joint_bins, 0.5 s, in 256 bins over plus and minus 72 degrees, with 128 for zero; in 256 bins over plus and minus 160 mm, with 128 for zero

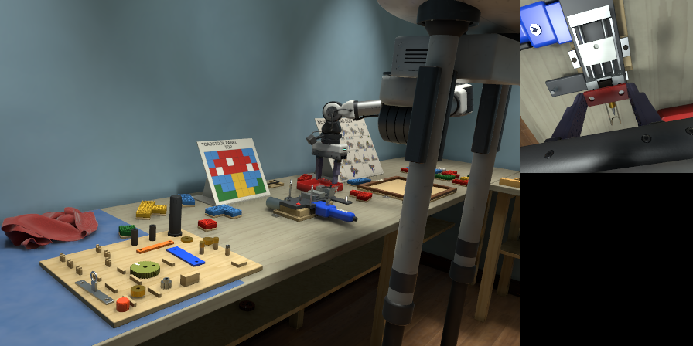R joints 88 99 -97 119 -85 79 -65, 611 -212 102, 0 0 -100, 100 7 0, 55. Torso joints 616. Base. Camera -254 925 397, 71 -68 -20, -68 -73 7

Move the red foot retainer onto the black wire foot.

127 125 126 128 124 127 129 105 128 128 128 128
